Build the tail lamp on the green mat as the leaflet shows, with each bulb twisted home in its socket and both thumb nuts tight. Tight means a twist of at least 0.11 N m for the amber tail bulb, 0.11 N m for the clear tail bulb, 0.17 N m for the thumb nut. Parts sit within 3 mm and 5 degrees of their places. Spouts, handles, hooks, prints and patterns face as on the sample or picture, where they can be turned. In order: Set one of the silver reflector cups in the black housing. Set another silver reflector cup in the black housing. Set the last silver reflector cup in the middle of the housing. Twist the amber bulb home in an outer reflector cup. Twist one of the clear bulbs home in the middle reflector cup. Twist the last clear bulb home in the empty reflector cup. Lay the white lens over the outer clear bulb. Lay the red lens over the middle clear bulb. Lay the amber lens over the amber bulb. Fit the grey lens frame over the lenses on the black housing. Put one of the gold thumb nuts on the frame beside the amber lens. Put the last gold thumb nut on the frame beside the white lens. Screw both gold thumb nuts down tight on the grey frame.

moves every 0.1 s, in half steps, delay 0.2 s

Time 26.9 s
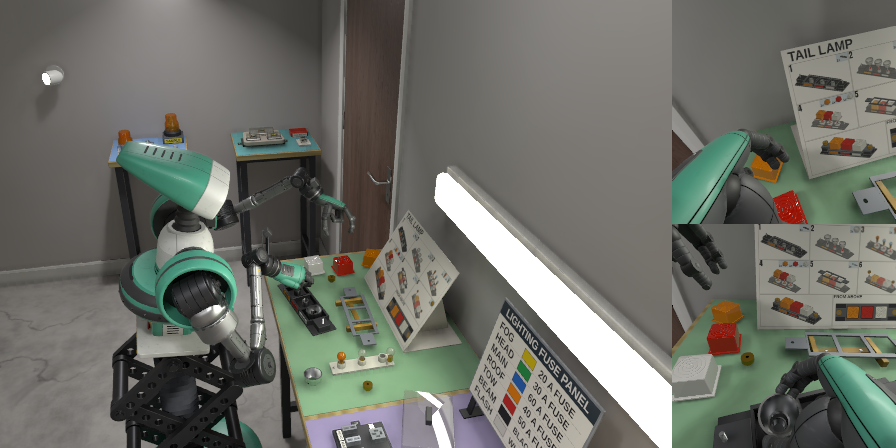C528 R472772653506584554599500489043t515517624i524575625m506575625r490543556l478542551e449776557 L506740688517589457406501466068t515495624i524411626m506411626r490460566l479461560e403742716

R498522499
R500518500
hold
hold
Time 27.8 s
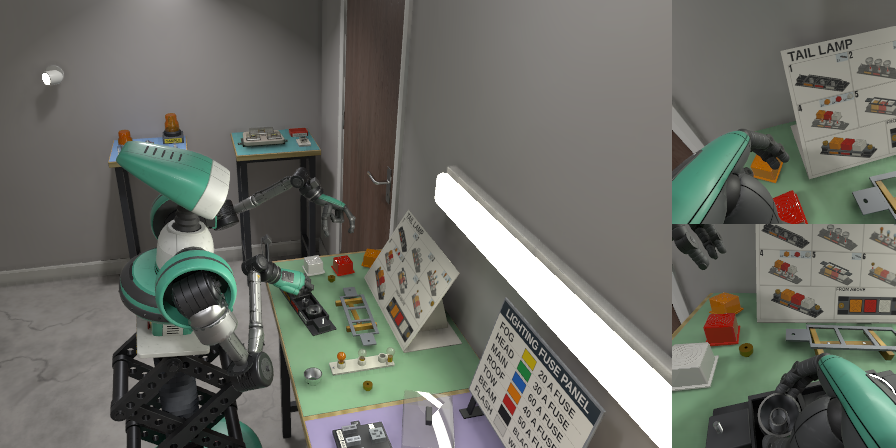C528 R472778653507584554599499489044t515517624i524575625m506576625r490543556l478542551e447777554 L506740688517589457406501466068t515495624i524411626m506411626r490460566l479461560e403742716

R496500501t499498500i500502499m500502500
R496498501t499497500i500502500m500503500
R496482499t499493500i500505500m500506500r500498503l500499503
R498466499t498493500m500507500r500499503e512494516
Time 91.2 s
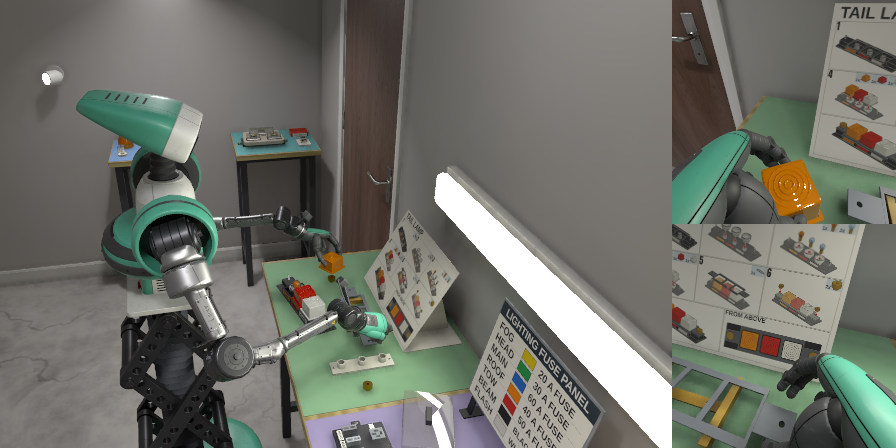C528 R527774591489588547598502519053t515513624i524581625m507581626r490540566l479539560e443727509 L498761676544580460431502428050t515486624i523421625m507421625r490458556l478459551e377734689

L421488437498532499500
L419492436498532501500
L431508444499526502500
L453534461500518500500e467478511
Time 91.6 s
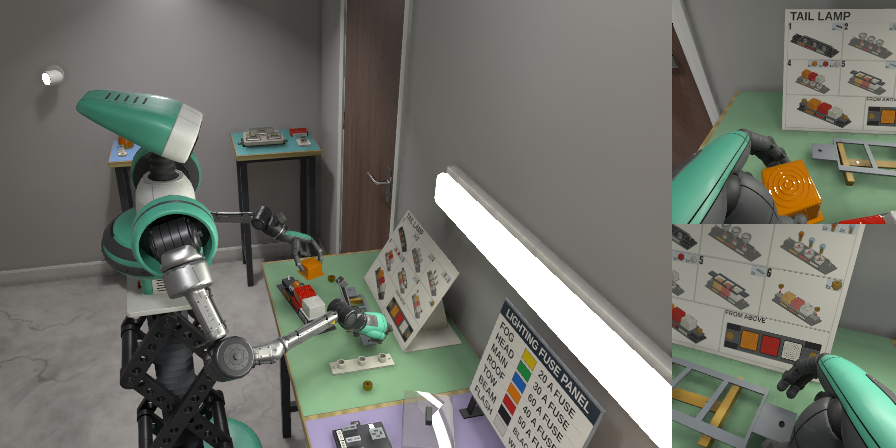C528 R527774591489588547598502519053t515513624i524581625m507581626r490540566l479539560e443727509 L481758662534580451417502445050t515486624i523421625m507421625r490457556l478458551e363729694

L473540477498512499500
L490524493
hold
hold
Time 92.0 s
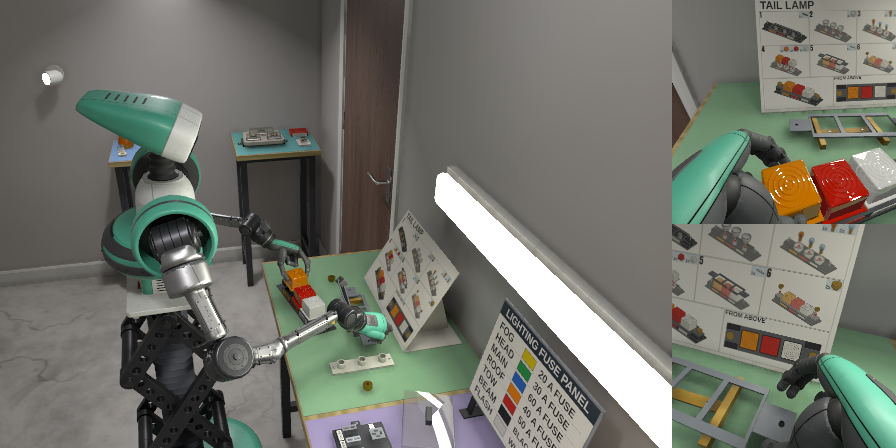C528 R527774591490588547598502519053t515513624i524581625m507581626r490540566l479539560e443727509 L472764655528580447410502456050t515486624i523421625m507421625r490457556l478458551e355723697

hold
L500506500
L500514500
L500516500
L500516500
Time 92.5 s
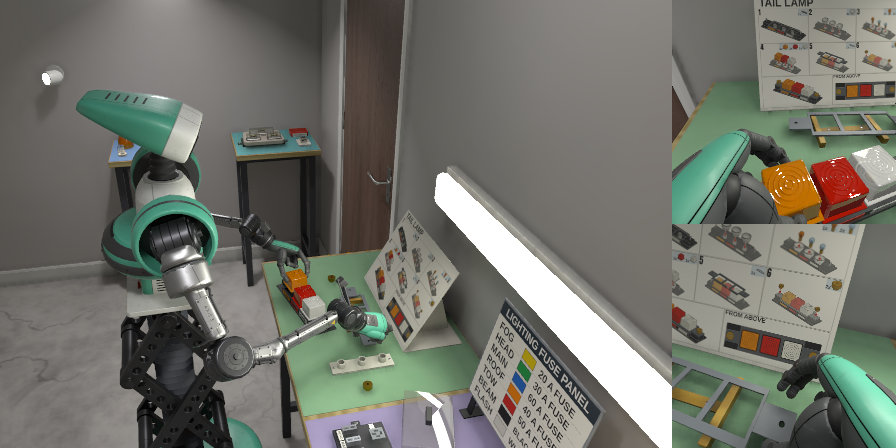C528 R527774591490588547598502519053t515513624i524581625m507581626r490540566l479539560e443727509 L472765655528580447410501455050t515486624i523421625m507421625r490457556l478458551e355724697

L500516500502498501500
L500516500
hold
L500504500
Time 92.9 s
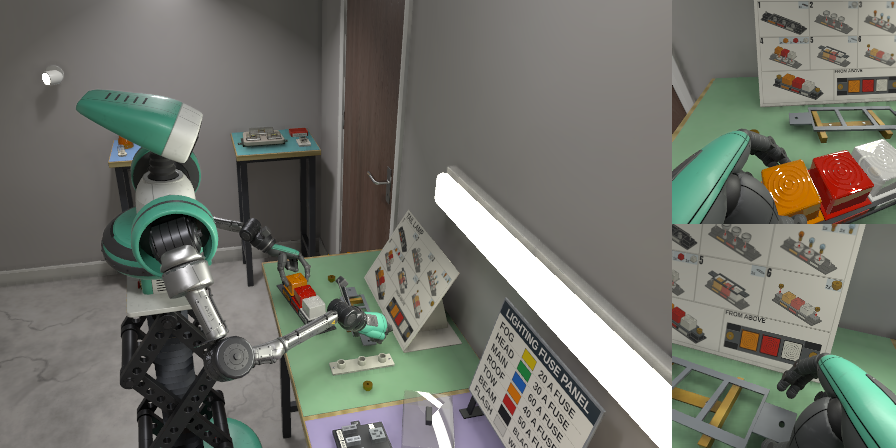C528 R527774591489588547598502519053t515513624i524581625m507581626r490540566l479539560e443727509 L472769655528581448411502455050t515486624i524421625m507421625r490457556l478458551e355725695

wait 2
L500500500t501490499i500505500m499505499
L500498500t499500500i500501500m500501500
Lt500501500i500499500m500499500
Lt500501500i500498500m500498500
Lt500501500i500497500m500498500
L500496500t500502500i500497500m500497500
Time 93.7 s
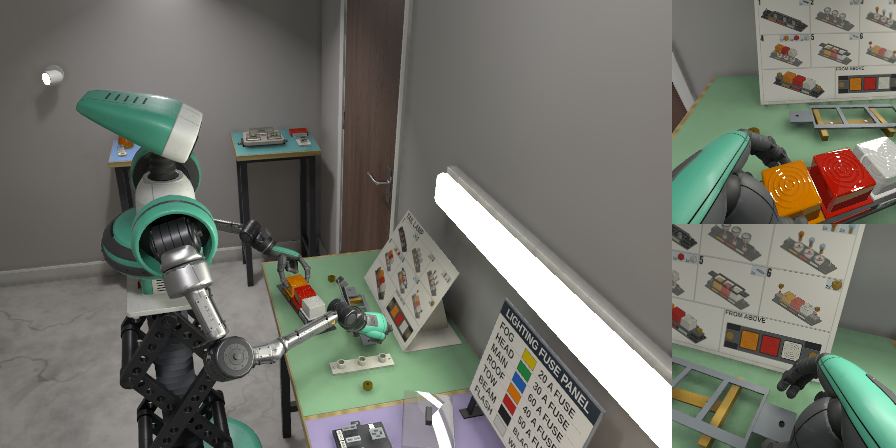C528 R527774591489588547598502519053t515513624i524581625m507581626r490540566l479539560e443727509 L472770655528581448411502455054t515488624i524420626m507419625r490457556l478458551e355725695

L500480500t500505500i500495500m500495500r500502504l500502503
L504460499r500501503
L523448501500504500500r500502507l501502506
L546450501502510501500t500501500r500500504l501500504
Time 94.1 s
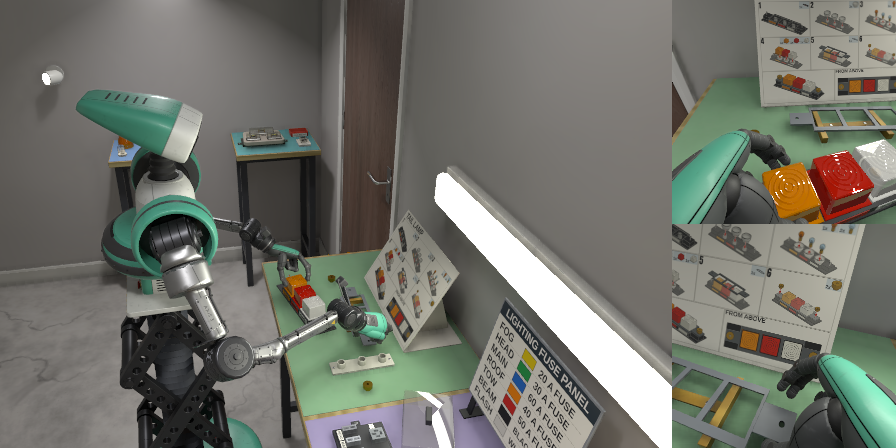C528 R527774591490588547598502519053t515513624i524581625m507581626r490540566l479539560e443727509 L472767655528581448411502455061t515492625i524415626m507415625r490458558l478459552e355725695

L575472501505514504500r500500504l500500502
L598494502505516504500r500500502l500500502
L608510501506518502500r500500502
L608518501506518502500
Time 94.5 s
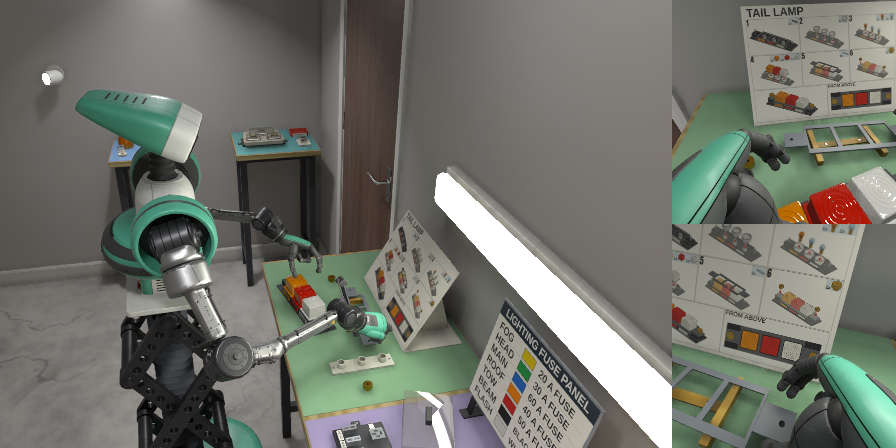C528 R527774591490588547598502519053t515513624i524581625m507581626r490540566l479539560e443727509 L486760655522583448407501463065t515494625i524414626m507414625r490459564l478460557e372726699

L606522500506518502500r500501501l500500501
L602526501506518500500r500501501
L584536500506516500500r500501501l501500501
L558544501506512500500
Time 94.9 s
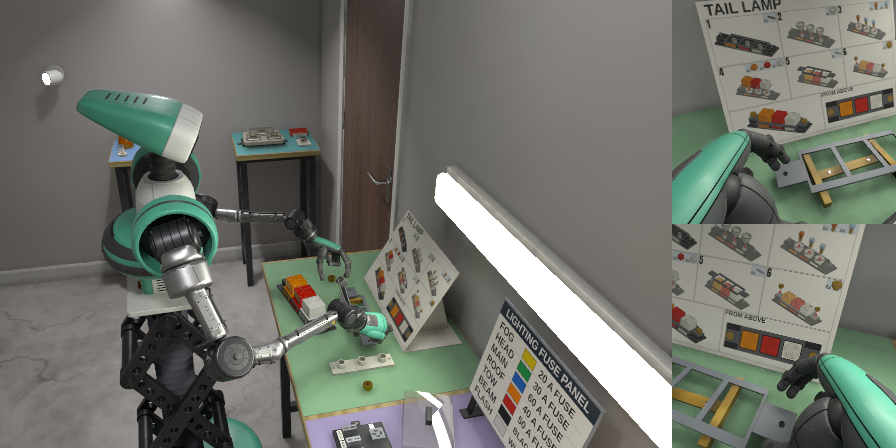C528 R527774591490588547598502519053t515513624i524581625m507581626r490540566l479539560e443727509 L506763655514585449403501474065t515494625i524414626m507413625r490459565l478460559e389728696

L529532500
hold
L500502500
hold
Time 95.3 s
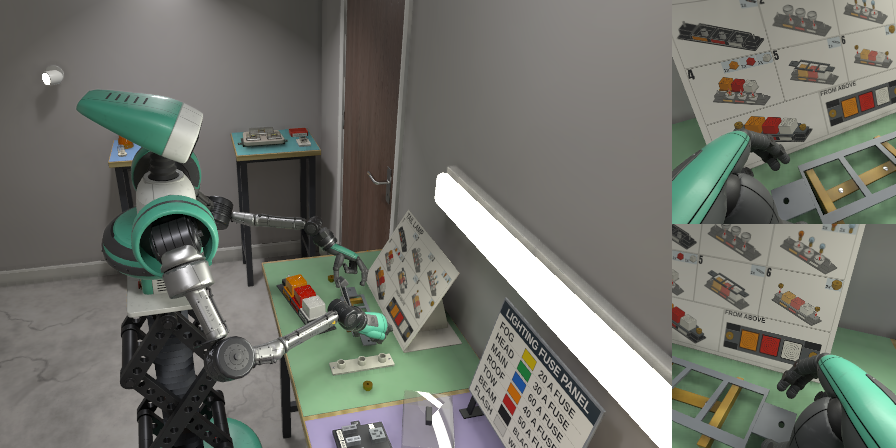C528 R527774591489588547598502519053t515513624i524581625m507581626r490540566l479539560e443727509 L516770655510587451402502482065t515494625i524414626m507413625r490460566l479460559e403727691

R500502500 L500502500t500498500i500502500m500503500
R500512500 L500512500t500495500i500504500m500505500
R500524500 L500524500i500504500m500505500
R500528500 L500530500t500496500i500504500
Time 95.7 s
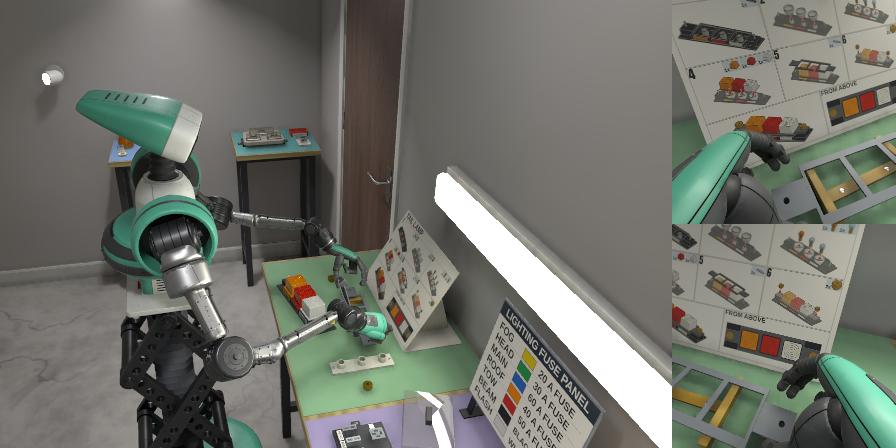C528 R527774591490588547598502519053t515513624i524581625m507581626r490540566l479539560e443727509 L516770655511587452402502481062t515493625i524415626m507415625r490460566l479460559e403727691

R500528500 L500528500t500496500m500502500
R498516499 L498518499t500499500i500501500m500501500
R498506499 Lt500496500i500503500m500503500
Lt499500500i500500499m500499500
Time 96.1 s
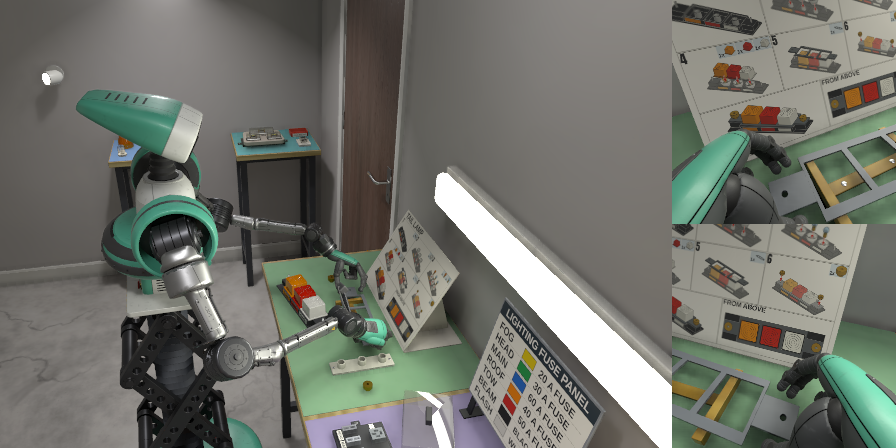C528 R527780591489588547598502519053t515513624i524581625m507581626r490540566l479539560e442728510 L517776655511587451402502481053t515487625i524419626m507419625r490460566l479460559e404728689

Li500499500m500499500
Rt500503500i500497500m500496499 Lt500498500i500503500m500503500
Rt500509500i500492500m500491499 Lt500492500i500509500m500510500
Rt500504501i500495501m500495500 Lt500498500i500501500m500501500
Rt501506500i500498500m500498500l500500499 Lt500492499i500503500m500503499r500500499l500500499
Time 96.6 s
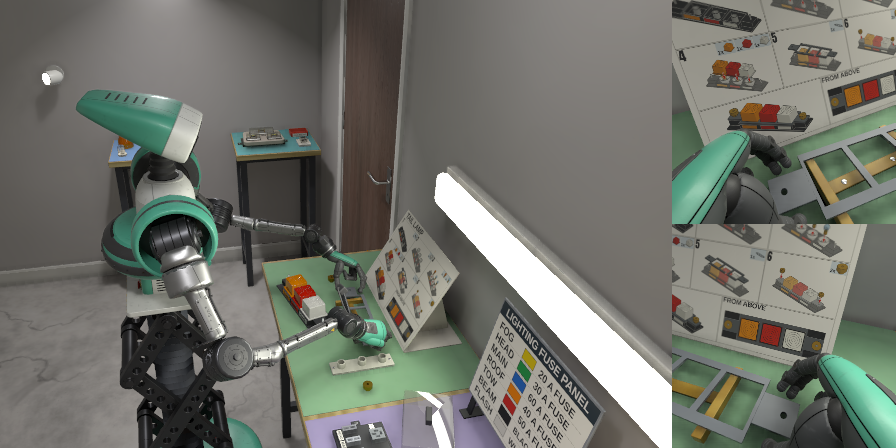C528 R527780591489588547598502519046t515516624i524578625m507577625r490540566l479539560e442728511 L516777655511587452402502481044t515484625i524424625m507424625r490460566l479460559e403728689

Rt501500500i500498500m500498500l500501500 Lt500497500i500504500m500504500r500500501l500501500
Rt500504500i500493500m500495500l500500501 Lt500496500i500505500m500505500
Rt500504500i500495500l500500501 Lt500501500i500505500m500499500r500500501l500500501
Rt500501500i500499500m500499500 Lt501493499i499502500m500501499r500500499l500500499
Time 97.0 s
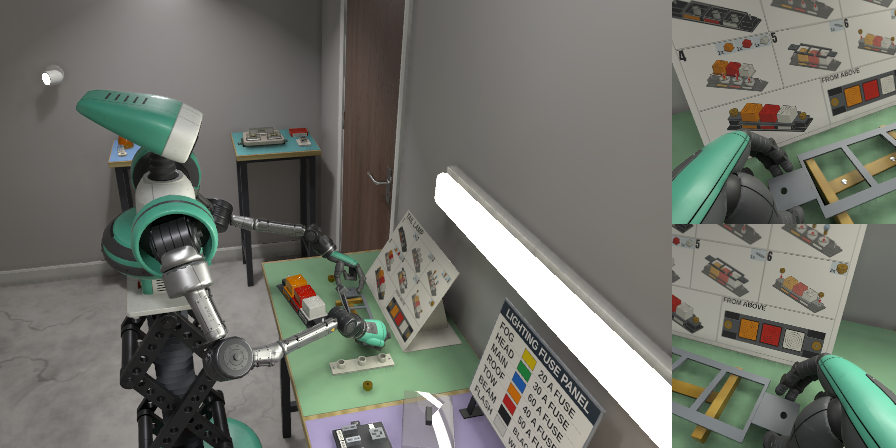C528 R527780591489588547598502519039t515520624i524574626m507573625r490540566l479539559e442728511 L516777655511587452402502481037t515479624i524427625m507427625r490460566l479461559e403728689

Rt501509499i500497499m500497499r500500499l500500498 Lt501485497i499504499m499506498r500500497l500500498
Rt501516496i499494498m499494497r500500497l501500497 Lt502480495i499507498m499509498l501500497
R500494500t501519495i499491498m499491497 L500494500i499508498r500500497
R502468501500498500500r500500497l501501497 L498468499499498502500t501482496i499510498m500510498r500500497l501499497
R503438503500496500500t501518496i499490498m500489497r500500497 L491438502499496502500m500510497r500500497
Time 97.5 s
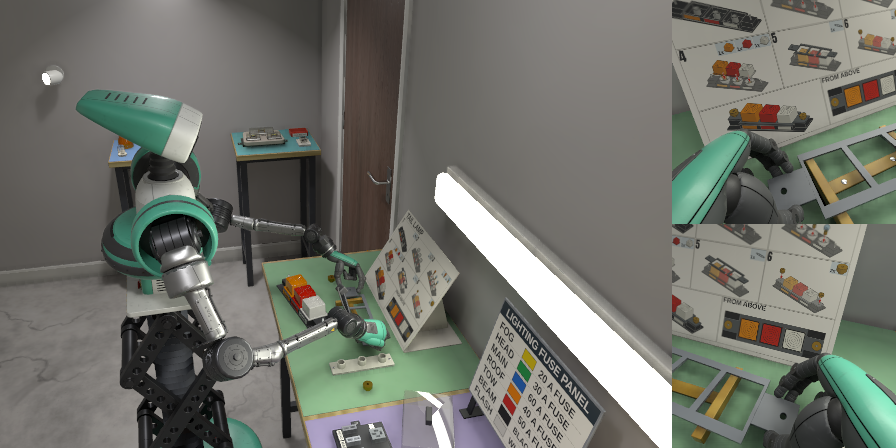C528 R527780591489588547598502519035t515522624i524571625m506572625r490540564l479539558e442728510 L516776655511587451402502481034t515477624i524428625m506427625r490460564l479461557e403728689

R488424511500490500500i499494499m500487496r500500497l500500498 L467424507500492500500i500506499m500513496r500500497l500500498
R467428521500486500500r500500497l500500498 L437430515500488500500r500500497l500500498
R443452531500486500500 L410452523500486500500
R427476537500486500500r500501497l500501498 L394476527500486500500r500499498l500499498
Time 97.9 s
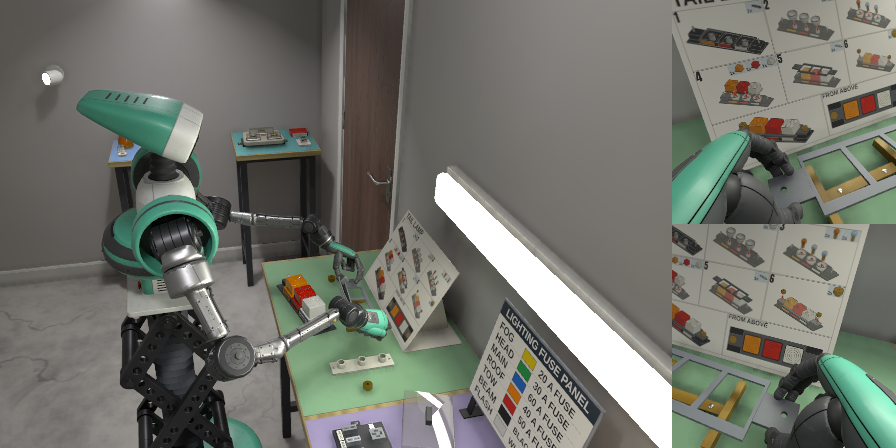C528 R525768592487587547597502523032t515524624i524568625m506573626r490540560l479540555e444725507 L512764656513587452403502477031t515475624i524431625m506426626r491460560l479460554e396727695

R419494541500484500500 L385494528500486500500
R421498541500484500500 L385500528499486502500e386460541
R421500541499486502500r499501499l500501498 L387502529499486502500i499505499r499499498l500499499
R423502540499486502500 L390504528499486502500
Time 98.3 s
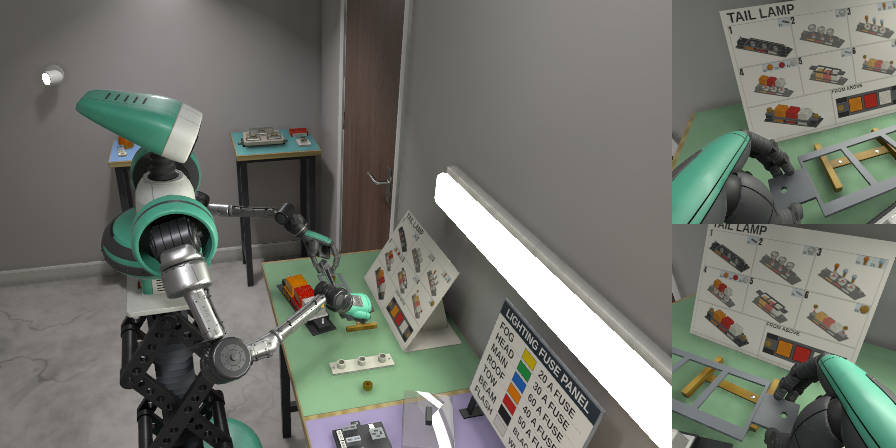C528 R512763599483587546595501532032t515523624i523568625m506573626r491541558l479541553e441726506 L493760661518587453405502468031t515476624i524431625m506426626r491459558l479460552e379725701

R433512536500486500500 L404514521500488500500
R450518529500488500500r500502499 L423520515500490500500t500484496m500513495r500498499
R472516517 L456516508
hold
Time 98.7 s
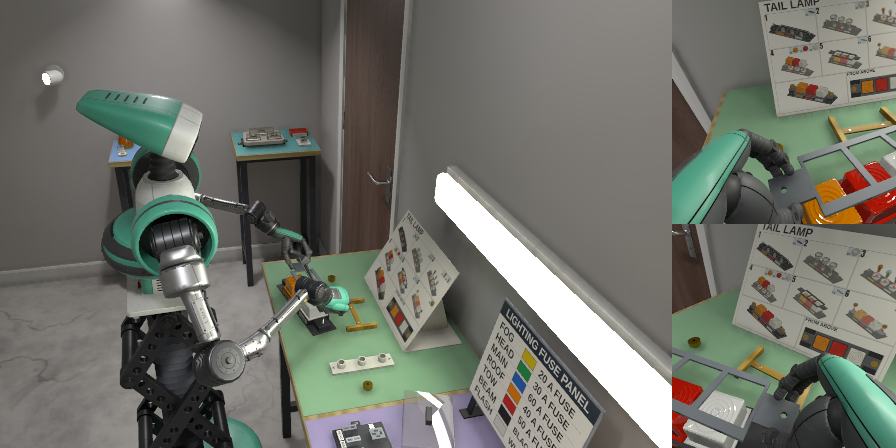C528 R497764607479587543591501542032t515524624i523568625m506573626r490542557l478542551e437728506 L471761667523586455409502458031t515476624i524431625m506426626r490459556l478459551e357713707

R500502500500498500500 L499502502
R502500501 L500502500
hold
hold
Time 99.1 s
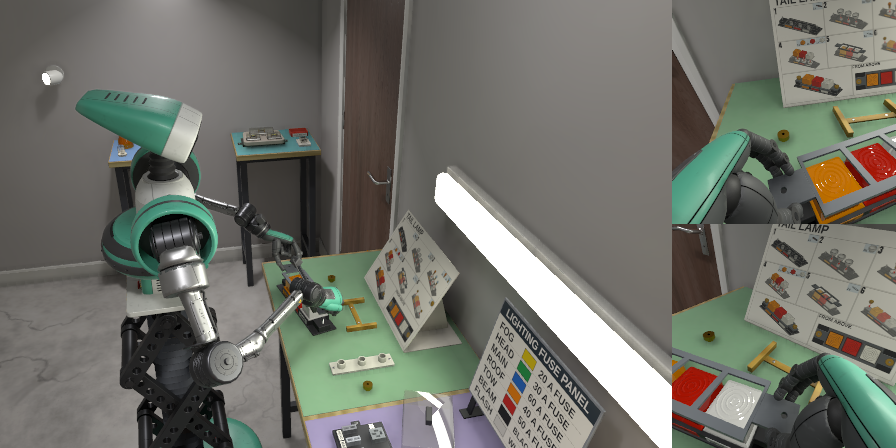C528 R493766610477587543589502545032t515523624i523568625m506573626r490543556l478542551e436729506 L465763668524586455410502456031t515476624i524431625m506427626r490457556l478459551e352710707

hold
L500500500
L500502500
hold
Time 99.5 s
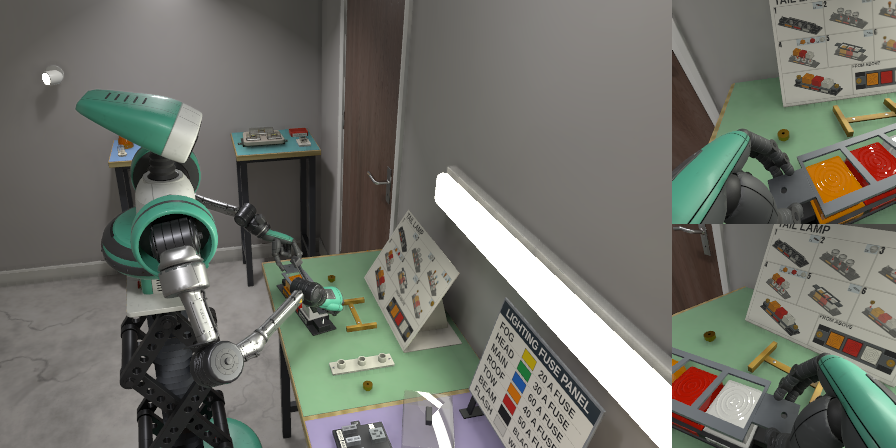C528 R493766610477587543589502545032t515523624i523568625m506573626r490543556l478542551e436729507 L465763668523586455410501456031t515476624i524431625m506427626r490457556l478459551e352710707

hold
hold
R497504497505500489500t500516496m500487495 L496504499505498491500
R495510496510500482500 L493510496510498482500
R495518496508500486500 L493518496508500486500
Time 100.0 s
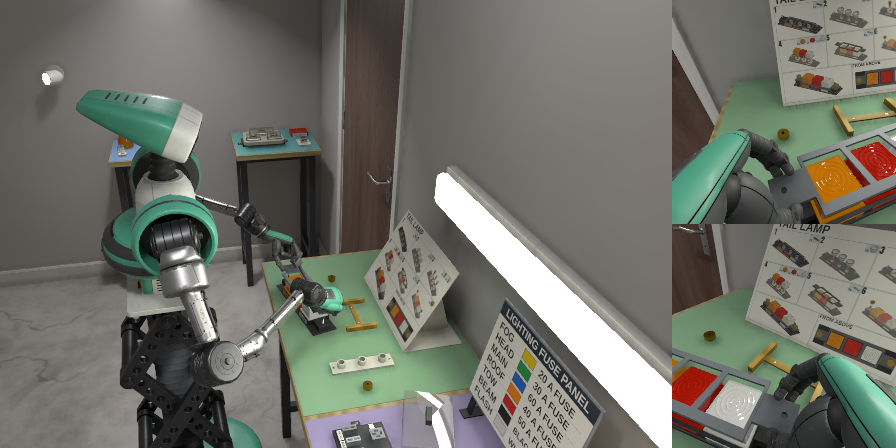C528 R493766610477587543589502545032t515523624i523568625m506573626r490543556l478542551e436729507 L465763668523586455410501456031t515476624i524431625m506427626r490457556l478459551e352710707

R497524497 L496524499
R500528500501500498500 L500528500
R502526501 L502526501
R502522501 L500522500
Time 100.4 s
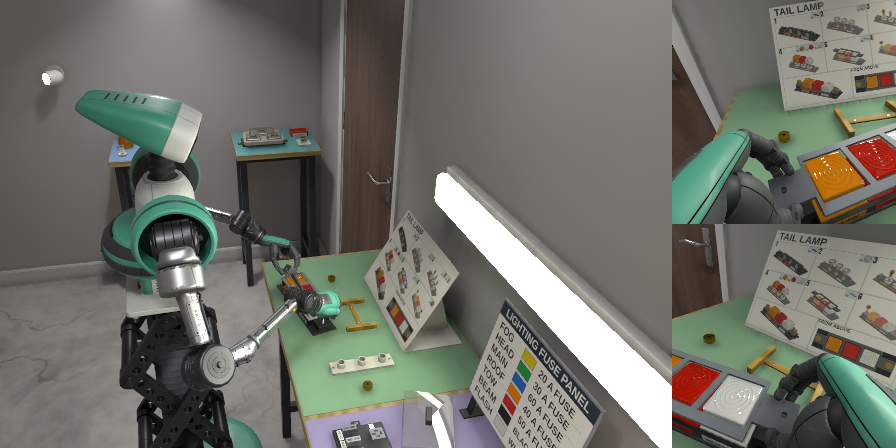C528 R492770609484587547589491545032t515523624i523568625m506572626r490543556l478542551e431730505 L464767667531586459411511456031t515476624i524431625m506427626r490457556l478459551e347715701

R498520499 L498520499t499484496m500513495
R498518499 L500516500
R500514500 L500514500
R502512501 L500512500
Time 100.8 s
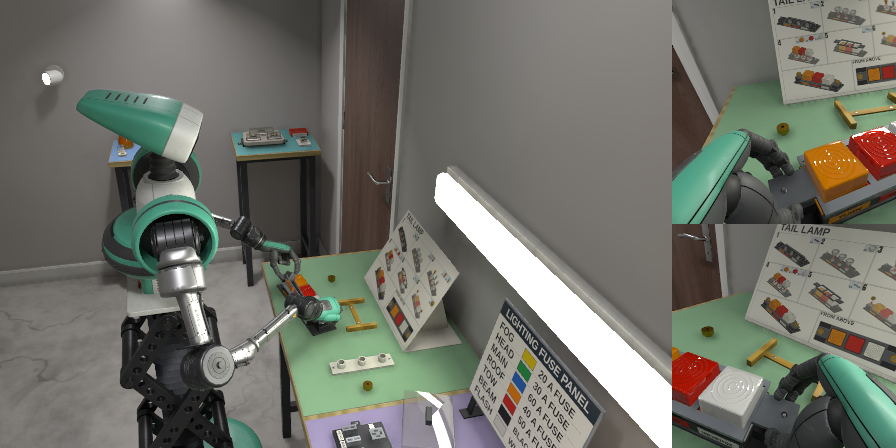C528 R492775609484587547589491545032t515523624i523568625m506572626r490543556l478542551e431730505 L464772667531586459411511456031t515476624i524431625m506427626r490457556l478459551e347716700

R502508501 L500508500
R500504500 L499504502
hold
hold
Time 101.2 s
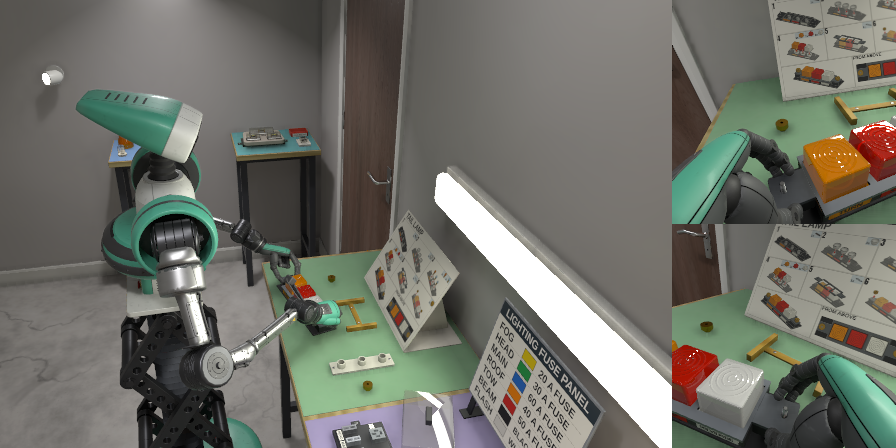C528 R492778609484587547589491545032t515523624i523568625m506572626r490543556l478542551e430731506 L465774667531586459411511456031t515476624i524431625m506427626r490457556l478459551e347717699

L500502500
R500500500t499512497i500496499m500490496 Lt499488497i499503499m500510496
Rt500504499i500499500m500496499 L500500500t500496499i500501500m500503499
R500498500t500499500i500501500m500501500 Lt500501500i500499500m500499500
Rt500499500i500502500m500501500 Lt500501500i500499500m500499500
Rt500498500i500503500m500502500 Lt500502500i500498500m500499500
Rt500498500i500503500m500502500 Lt500502500i500497500m500498500
R500496500t500495500i500507500m500505499r500499501l500499501 L500494500t500506500i500492500m500495499r500501501l500501501
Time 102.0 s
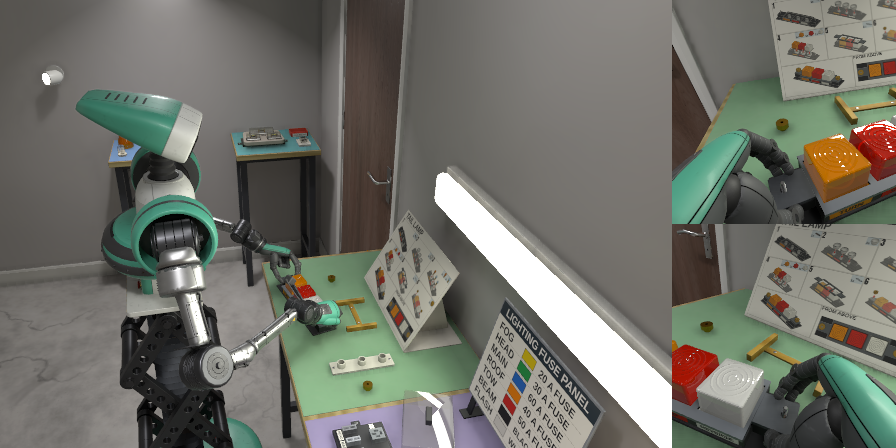C528 R492778609484587547589491545035t515522624i524569625m506575626r490543556l478542551e430731506 L465774668531586459411511456035t515477624i524431625m506424626r490457556l478459551e347717699

R503478497t500494500i500508500r500500503 L500472500502496501500t500507500i500489500m500493499r500501502l501502503
R508462486496502499500r500499504l501498505 L502448499505490506500i500492501m500496500r500502506l500502505
R521464458488504498500r500497505l501499504 L516434501507482512500i500497500m500501500r500501504
R533478431482506497500i500502500r500498506 L532430503509474517500l500500502
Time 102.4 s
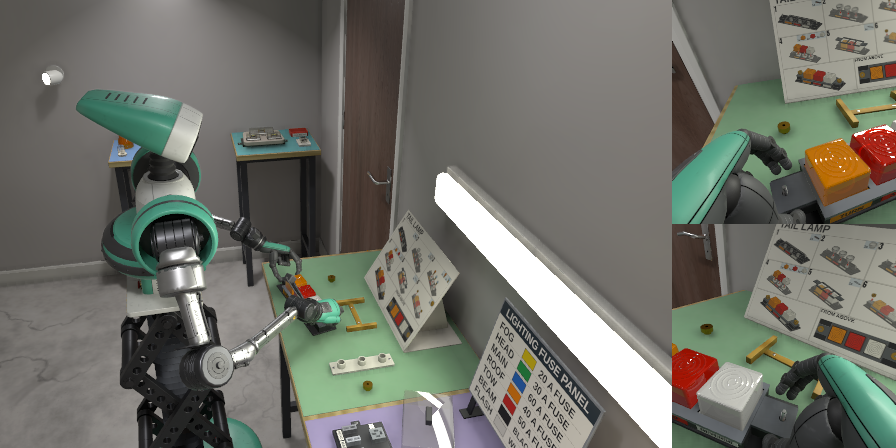C528 R493773608485587546589491545048t515516624i524578625m506580625r490543559l478540553e431730505 L465769668531587461412511453050t515484624i524420625m506418625r490459559l479461554e347717699

R544488415480508496500l500500502 L553446510513470520500i500501500m500502500r500502503l501500502
R547494412480508496500r500501503 L573466515515468521500r500502503
R547498412480508496500r500500502l500500502 L584484519515468521500r500501503
R547498412478508496500e515456465 L587494517513468520500l500500502
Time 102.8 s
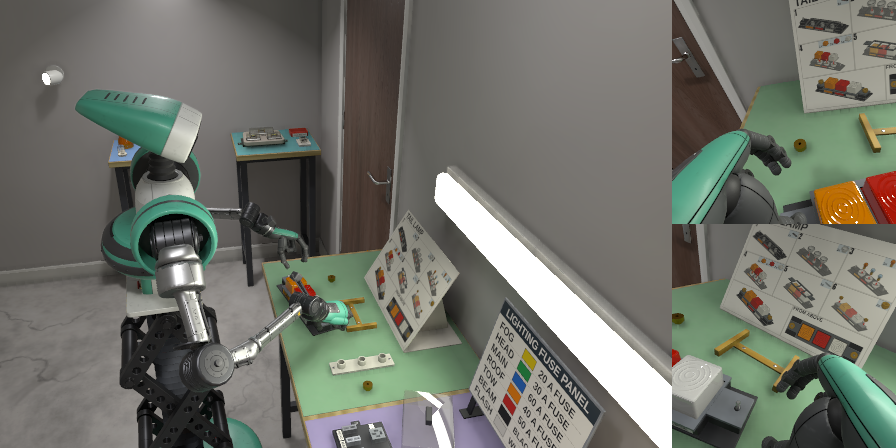C528 R501770591490593535591495541050t515515624i524579625m506580625r490541565l478539557e433722497 L475758670526593475423504436050t515485624i524420625m506420625r490461563l479461557e363728695

R545498413478508498500l500500502e516456467 L585500517513468520500r500499501
R545498413478508498500 L583508516515468521500r500499501
R547500412478508496500 L577524515515468521500r500499501
R547500412478508496500l501500501 L565542513513468520500
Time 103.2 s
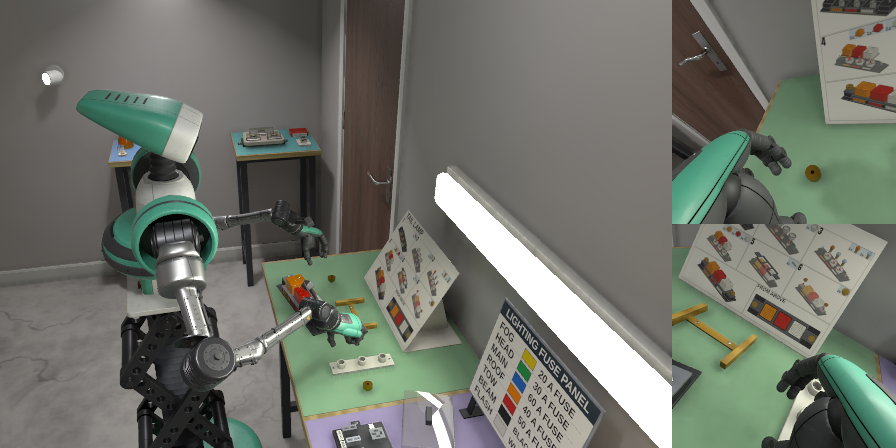C528 R510770574493597522593498537050t515515624i524580625m506580625r490540566l478539558e435715491 L490758674517598487437501422049t515485624i524421625m506420625r490460565l479461559e384734688

R545502411478508496500 L538560507511472518500
R542504414478508496500 L514568502512476516500e541494468
R533518431480506496500 L500546500508486509500
R524530453484506497500 L498516501
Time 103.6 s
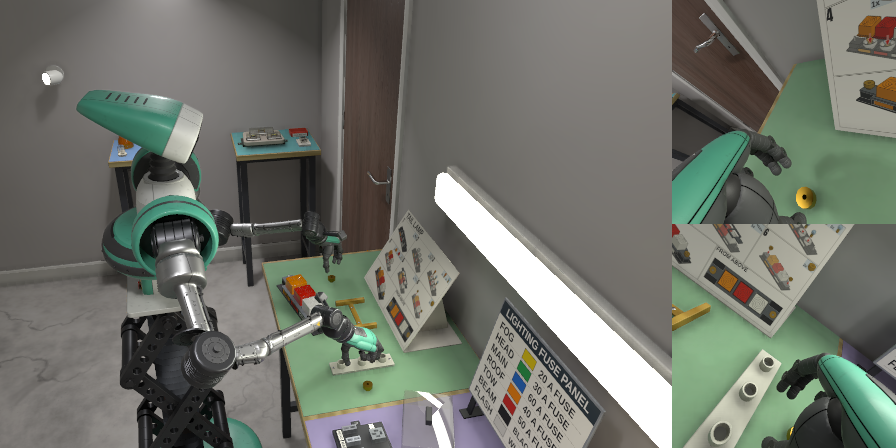C528 R521771553497600505595501531050t515515624i524580625m506580625r490540566l479539559e437707486 L502770677503600499457500410049t515485624i524421625m506420625r490460566l479461559e407734677

R513524477
R504508493 L499500502500500500500
R501500498499500498500 L500500500
hold
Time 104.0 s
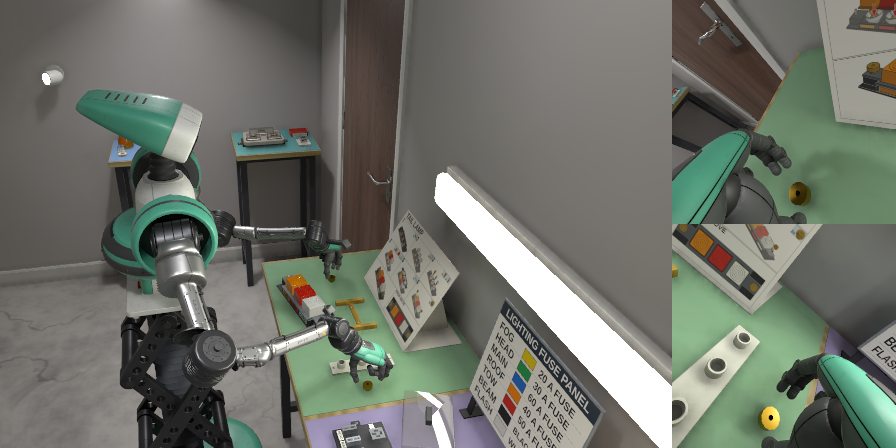C528 R524775546498600498596502528050t515515624i524580625m506580625r490540566l479539560e438708487 L501772677502600501459501409049t515485624i524421625m506420625r490460566l479461559e407733676

hold
L500512500t500497500i500503500m500503500
L500524500t500495500i500505500m500505500
L500530500i500505500m500505500
